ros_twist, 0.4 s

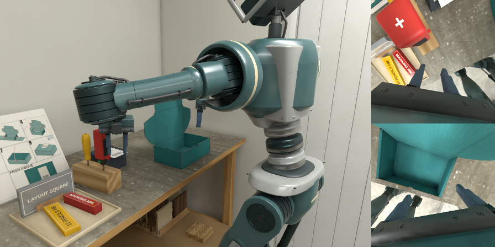R 462 -165 168, 9 5 -100, 65 -76 2, 110. L 406 326 170, 10 -2 -99, -53 -85 -4, 40. Base. Camera -367 804 507, 66 -70 -27, -73 -69 0

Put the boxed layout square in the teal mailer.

right_twist: {linear: {x: -0.019, y: 0.037, z: 0.046}, angular: {x: -0.07, y: 0.06, z: 0.60}}
right_gripper: {position: 0.110}
left_twist: {linear: {x: 0.063, y: 0.233, z: -0.007}, angular: {x: 0.06, y: 0.08, z: -0.78}}
left_gripper: {position: 0.040}
cmd_vel: {linear: {x: 0.000, y: 0.000}, angular: {z: 0.000}}
